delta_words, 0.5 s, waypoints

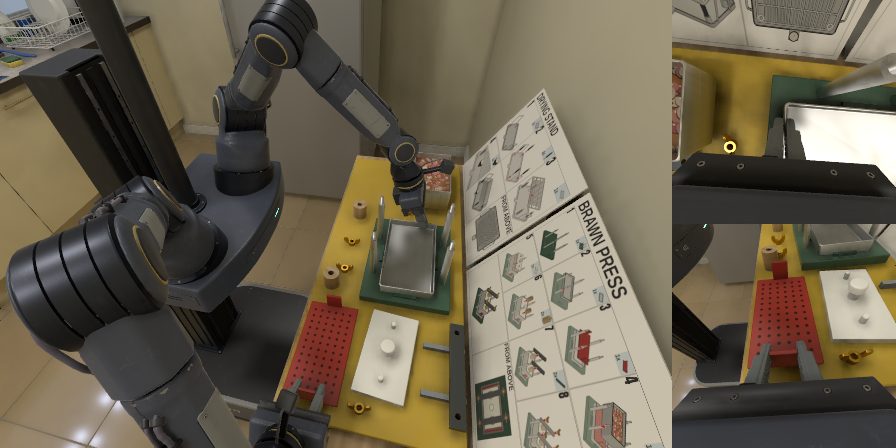R -76 627 228, 19 57 80, 97 0 -23, 32. L 189 610 618, 34 94 -10, -23 -2 -97, 3. Base. Camera 665, -3 70 71, 100 5 0

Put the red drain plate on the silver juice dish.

R right 0 tipaway 1 close 32 L down 2 tipaway 0 open 17 B500500500
